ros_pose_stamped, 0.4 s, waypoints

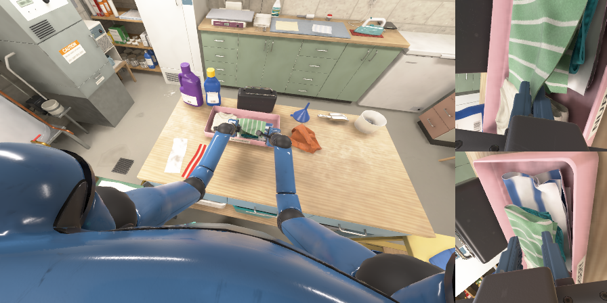R 689 -92 104, 74 21 -64, -66 1 -75, 28. L 725 89 80, 74 -17 -65, -66 1 -75, 6. Base. Camera 98 15 797, 52 11 -85, 21 -98 0
right_pose: {position: {x: 0.6890, y: -0.0919, z: 0.1035}, orientation: {x: -0.668, y: 0.612, z: -0.220, w: 0.362}}
right_gripper: {position: 0.0282}
left_pose: {position: {x: 0.7250, y: 0.0892, z: 0.0799}, orientation: {x: -0.615, y: 0.669, z: -0.345, w: 0.235}}
left_gripper: {position: 0.0063}
base: {forward: 0.0000, left: 0.0000, turn_left: 0.000}

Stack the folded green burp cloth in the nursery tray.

right_pose: {position: {x: 0.6859, y: -0.0954, z: 0.1103}, orientation: {x: -0.666, y: 0.611, z: -0.221, w: 0.365}}
left_pose: {position: {x: 0.7250, y: 0.0893, z: 0.0801}, orientation: {x: -0.615, y: 0.669, z: -0.345, w: 0.235}}
left_gripper: {position: 0.0058}
base: {forward: -0.0004, left: 0.0005, turn_left: 0.000}
